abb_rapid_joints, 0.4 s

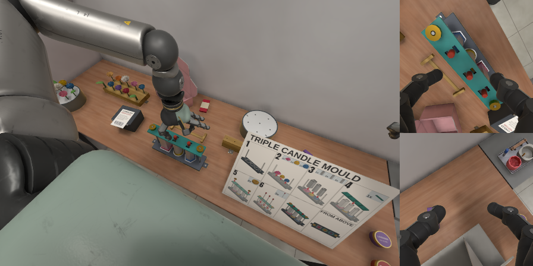R joints 124 51 -123 112 -78 -19 -94, 601 -377 1133, 48 -33 -81, -49 -87 6, 52, tips 0 -36 145, 23 103 129, 0 34 146, -23 103 129. L joints 118 58 -119 138 -75 6 128, 368 258 1038, 0 -1 -100, -78 63 -1, 59, tips 0 39 144, 23 -102 129, 0 -38 146, -23 -101 131. Torso joints 818. Base. Head 29 56. Camera 117 34 1532, 49 27 -83, 48 -88 0
T_ROB_R: MoveAbsJ [123.8,51.1,-123.4,112.5,-77.6,-19.5,-94.1], vmax, fine, tool0;
T_ROB_R: g_MoveTo 52.3;
T_ROB_R: Set_thumb [0.0,-35.8,145.0];
T_ROB_R: Set_index [23.0,102.5,129.3];
T_ROB_R: Set_middle [0.0,34.3,146.3];
T_ROB_R: Set_ring [-23.0,102.5,129.3];
T_ROB_L: MoveAbsJ [117.8,58.3,-119.5,138.4,-75.1,5.5,128.0], vmax, fine, tool0;
T_ROB_L: g_MoveTo 59.0;
T_ROB_L: Set_thumb [0.0,39.2,144.3];
T_ROB_L: Set_index [23.0,-102.5,129.2];
T_ROB_L: Set_middle [0.0,-37.6,146.3];
T_ROB_L: Set_ring [-23.0,-100.9,130.8];
Set_torso [817.8];
Set_base [0.0,0.0,0.0];
Set_head [28.7,56.1];

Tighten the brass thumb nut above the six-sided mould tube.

Stop;
